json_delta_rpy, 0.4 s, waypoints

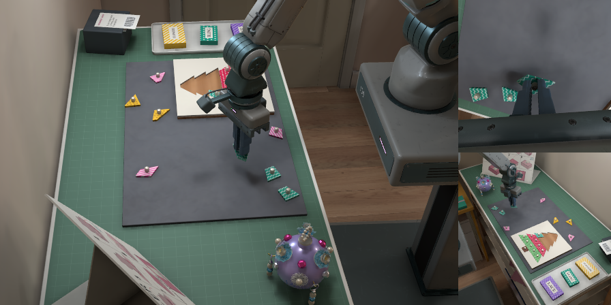R 485 159 70, 0 -1 -100, 52 -86 1, 9. Camera 600 1119 924, -7 -74 -67, -100 7 3

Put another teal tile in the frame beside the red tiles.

{"arm": {"position": {"x": 19.8, "y": -147.0, "z": 0.0}, "rotation": {"roll": 0.2, "pitch": 0.1, "yaw": -24.7}, "grip": 0.05}}
